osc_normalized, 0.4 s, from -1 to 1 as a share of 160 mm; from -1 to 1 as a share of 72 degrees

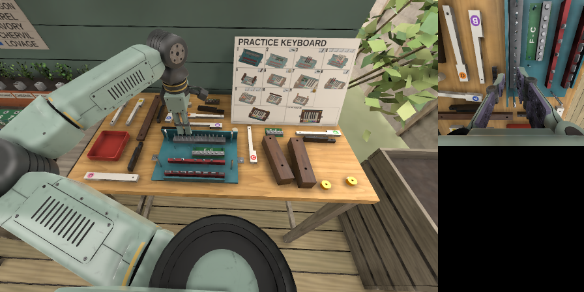R 644 135 77, 0 -1 -100, -100 0 0, 23. Base. Camera 232 3 496, 62 2 -78, 4 -100 0

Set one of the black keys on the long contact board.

[0.210, 0.253, -0.019, 0.000, 0.000, 0.000, 0.61, 0.000, 0.000, 0.000]
